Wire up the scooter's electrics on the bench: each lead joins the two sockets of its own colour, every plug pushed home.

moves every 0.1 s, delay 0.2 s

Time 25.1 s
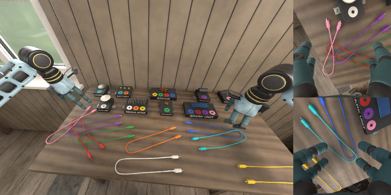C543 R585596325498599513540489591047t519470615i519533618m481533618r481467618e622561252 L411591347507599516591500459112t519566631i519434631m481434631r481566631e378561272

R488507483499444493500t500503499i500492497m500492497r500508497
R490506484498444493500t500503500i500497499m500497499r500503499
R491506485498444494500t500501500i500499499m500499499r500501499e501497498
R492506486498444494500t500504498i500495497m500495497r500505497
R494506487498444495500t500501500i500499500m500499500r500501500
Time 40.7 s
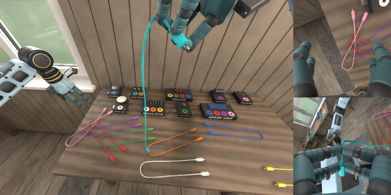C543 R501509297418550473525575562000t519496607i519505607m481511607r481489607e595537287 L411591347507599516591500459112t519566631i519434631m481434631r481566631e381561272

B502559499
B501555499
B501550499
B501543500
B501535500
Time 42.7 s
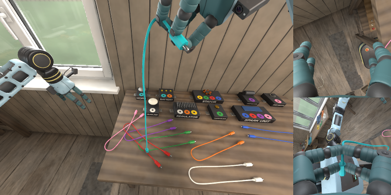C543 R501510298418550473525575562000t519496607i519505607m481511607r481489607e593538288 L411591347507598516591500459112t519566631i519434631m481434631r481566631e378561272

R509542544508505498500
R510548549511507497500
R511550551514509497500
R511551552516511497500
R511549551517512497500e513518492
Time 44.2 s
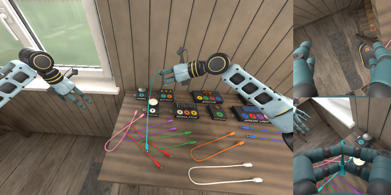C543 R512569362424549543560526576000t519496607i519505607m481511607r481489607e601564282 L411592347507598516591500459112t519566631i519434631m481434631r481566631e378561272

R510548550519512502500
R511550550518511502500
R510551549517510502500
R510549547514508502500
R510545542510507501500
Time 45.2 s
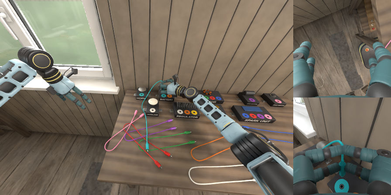C543 R519606400436523573576500566000t519496607i519505607m481511607r481489607e580588286 L411591347507598516591500459112t519566631i519434631m481434631r481566631e378561272

hold
R501499499
hold
R501500498
R502502497
R503504496
R503505494
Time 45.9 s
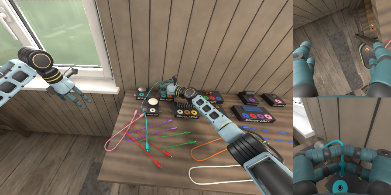C543 R519607400437522574576500565000t519496607i519505607m481511607r481489607e578589287 L411591347507598516591500459112t519566631i519434631m481434631r481566631e378561272

R503505493
R503505493
R502505493
R502505494
R502504494
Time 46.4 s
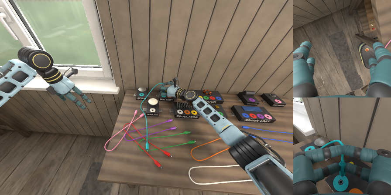C543 R520610398437522574576500565000t519496607i519505607m481511607r481489607e579591285 L411591347507598516591500459112t519566631i519434631m481434631r481566631e378561272

R502504496
R501504497
R500505499
R500505499
R500504500
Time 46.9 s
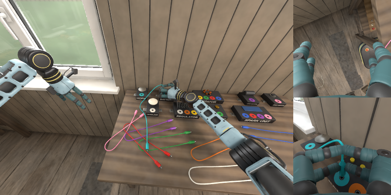C543 R521612397437522574576500565000t519496607i519505607m481511607r481489607e580592284 L411591347507598516591500459112t519566631i519434631m481434631r481566631e378561272

R500503499
R501503498
R502504497
R503506496
R504508495
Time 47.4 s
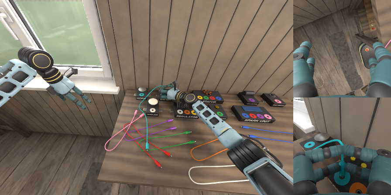C543 R521614397437522574576500565000t519496607i519505607m481511607r481489607e578593284 L411591347507598516591500459112t519566631i519434631m481434631r481566631e379562272

R504509494
R504511495
R504512496
R504513496
R503512497
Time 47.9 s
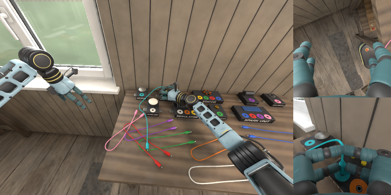C543 R522615397437522574576500565000t519496607i519505607m481511607r481489607e579594283 L411591348507598516591500459112t519566631i519434631m481434631r481566631e379562273

R502512497
R502512498
hold
hold
hold
R501507499t500512488i500481480m500482482r500519481
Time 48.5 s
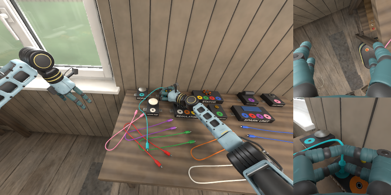C543 R522616397437522574576500565000t519496607i519505607m481510606r481490607e578595284 L412591348507598516591500459112t519566631i519434631m481434631r481566631e379562274

R501503499t500502496i500492492m500491493r500510492
R501500500501500500500t500490501i500508500m500504501r500497500
R501498500t500486502i500514502m500509503r500491502
R501498499t500485502i500516502m500510503r500491502
R500496498t500490502i500511502m500509503r500492503
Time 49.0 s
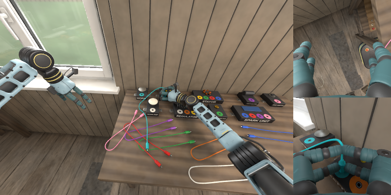C543 R522616396437523574576500565000t519493607i519506607m481511606r481488607e579595283 L411591348507598516591500459112t519566631i519434631m481434631r481566631e379562273

R501496496t500497501i500504501m500503501r500496502
R503497494t500501500r500499500
R507497492t500502500i500499500r500501500e510498497
R509496489
R513487484r500501500
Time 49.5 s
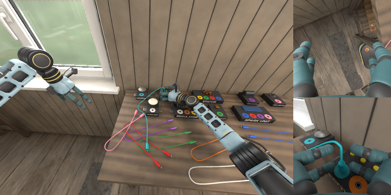C543 R522615395437522575576500565024t519480609i519520609m481520609r481479610e580595281 L411591347507598516591500459112t519566631i519434631m481434631r481566631e378561272

R516474480500499499500
R519456475497498495500
R522444471494498490500
R527445466491496482500
R533455463491494475500
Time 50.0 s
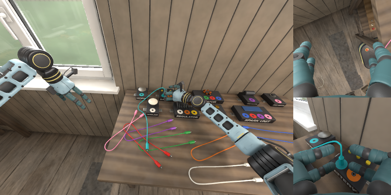C543 R528608389437524574576498565022t519481609i519519609m481519609r481480609e593589278 L411591347507598516591500459112t519566631i519434631m481434631r481566631e378561272

R540472460490491470500
R544488459490488467500
R546500459489485465500
R546507459488482465500
R546509459487480466500
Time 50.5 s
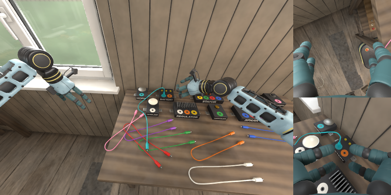C543 R542592374445554564566481573022t519481609i519519609m481519609r481481609e610569272 L411591347507598516591500459112t519566631i519434631m481434631r481566631e378561272

R546510459486477467500
R547510458485476468500
R548510457485474470500
R549509456484474473500e505486494
R551509455483473475500
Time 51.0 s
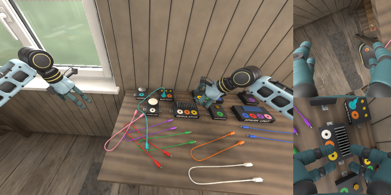C543 R563597356465586538529471591022t519481609i519519609m481519609r481481609e615561267 L411591347507598516591500459112t519566631i519434631m481434631r481566631e378561272

R554512453482474478500
R554516453483475481500
R551523456487480487500
R545528462491484492500
R534528472495490496500
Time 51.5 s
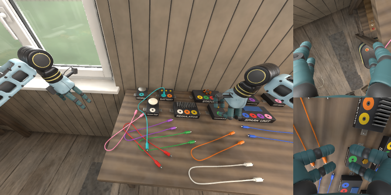C543 R585602336490599508484490598022t519481609i519519609m481519609r481481609e619557261 L411591347507598516591500459112t519566631i519434631m481434631r481566631e378561272

R522523481
R512514490
hold
hold
hold
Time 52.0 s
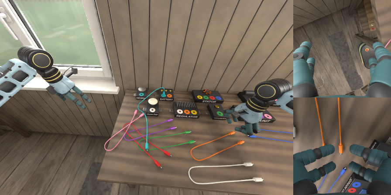C543 R599613325496600499469499595022t519481609i519519609m481519609r481481609e622558251 L411591347507599516591500459112t519566631i519434631m481434631r481566631e378561272

hold
hold
R499499500
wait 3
R499511498500499500500
R499522497500498499500
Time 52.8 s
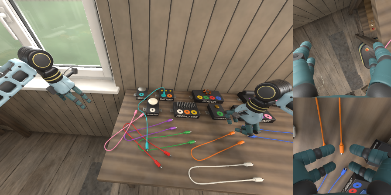C543 R600613325497600499469500595022t519481609i519519609m481519609r481481609e622558251 L411591347507599516591500459112t519566631i519434631m481434631r481566631e378561272

R499529497
R499529497500498500500
R500520498
hold
hold
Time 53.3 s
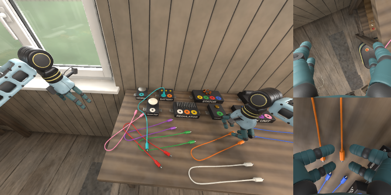C543 R599623324497600499467500594022t519481609i519519609m481519609r481481609e622560251 L411591347507599516591500459112t519566631i519434631m481434631r481566631e378561272

hold
hold
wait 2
Re499507500
Re498513501
hold
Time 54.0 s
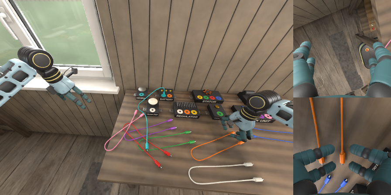C543 R599624324497600499467500594022t519481609i519519609m481519609r481481609e622561251 L411591347507599516591500459112t519566631i519434631m481434631r481566631e378561272

hold
hold
hold
hold
R500503499
R500508499
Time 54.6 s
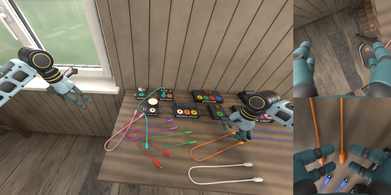C543 R599624324497600499467500594022t519481609i519519609m481519609r481481609e622564251 L411591347507599516591500459112t519566631i519434631m481434631r481566631e378562272

R500514499
R500519499
R500520499
R500519499
R500515498
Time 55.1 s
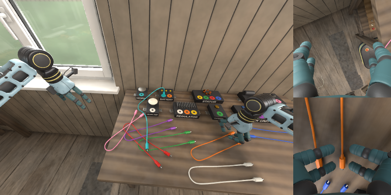C543 R599629324497600499467500594022t519481609i519519609m481519609r481481609e621565251 L411591347507599516591500459112t519566631i519434631m481434631r481566631e378561272

R500511499
hold
hold
hold
Rt500505500i500495500m500496501r500504501
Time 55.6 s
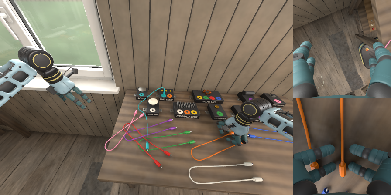C543 R600634325497600499467500594022t519481609i519519609m481519608r481481608e621567252 L411591348507598516591500459112t519566631i519434631m481434631r481566631e379562273

hold
Rt500505500i500495500m500496501
Rt500505500i500495500m500496501r500504501
R500504498t500504500i500496500m500496501r500504501
Rt500504501i500496501
Rt500504501i500496501m500502502r500498502
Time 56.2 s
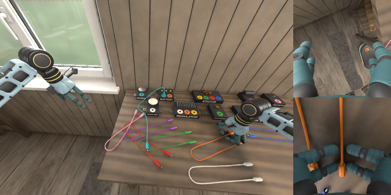C543 R600634325497600499467500594011t519487608i519514608m481514608r481485608e621567252 L411591348507598516591500459112t519566631i519434631m481434631r481566631e379562273

Rt500504500i500496500
Rt500505500i500495500m500502501
Rt500505500i500495500
hold
Rt500503498i500495497m500496499r500504499
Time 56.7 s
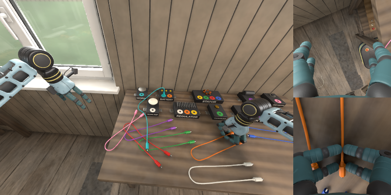C543 R600634325497600499467500594000t519493609i519509609m481513608r481487608e621567252 L411591348507598516591500459112t519566631i519434631m481434631r481566631e379562273

Rt500509492i500485488m500485490r500515490
Rt500514485i500478477m500478480r500522480
Rt500515484i500477475m500478478r500522478
Rr500521479
Rt500514487i500479477m500479480r500521480
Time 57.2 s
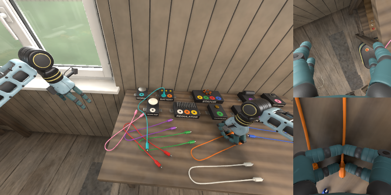C543 R600634324497600499467500594000t519495608i519506608m481511607r481489607e621567252 L411591348507598516591500459112t519566631i519434631m481434631r481566631e379562273

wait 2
R500495499500500500500
R500486499
R499472500502504500500
R498461501505509502500
R493453505511518505500r500521479
